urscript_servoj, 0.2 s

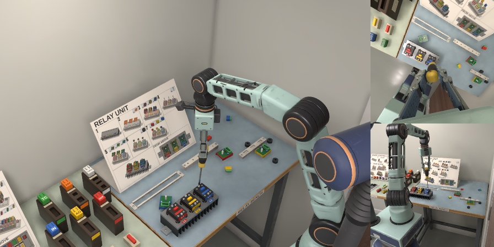R joints -26 19 -19 88 5 76 -43, 502 89 276, -3 -2 -100, 76 -65 -1, 31. Torso joints 366. Base. Camera -337 883 1382, 58 -49 -65, -62 -78 4
servoj([-0.4468, 0.3278, -0.3245, 1.5430, 0.0914, 1.3201, -0.7495])
rq_move(198)
set_torso([0.366])
set_base([0.000, 0.000, 0.0000])

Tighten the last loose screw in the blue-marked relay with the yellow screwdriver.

servoj([-0.3891, 0.3170, -0.2426, 1.5509, 0.0504, 1.3063, -1.1806])
rq_move(214)
